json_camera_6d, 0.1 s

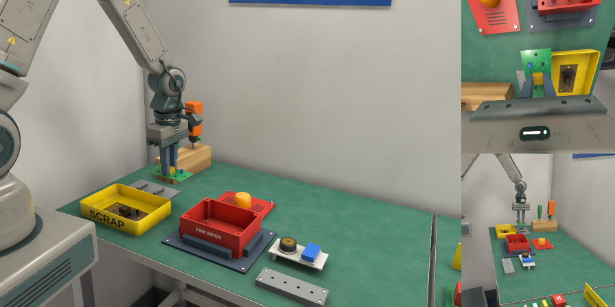R -158 36 951, -4 93 36, -47 31 -83, 19. Base. Camera 486, 4 -94 -35
{"arm": {"position": [-0.158, 0.036, 0.951], "rotation": [0.880, 0.202, -0.430, -0.474, 0.306, -0.826], "gripper": 0.019}, "base": [0.000, 0.000, 0.000]}

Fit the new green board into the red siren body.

{"arm": {"position": [-0.118, 0.054, 0.907], "rotation": [0.880, 0.195, -0.433, -0.474, 0.300, -0.828], "gripper": 0.000}, "base": [0.000, 0.000, 0.000]}
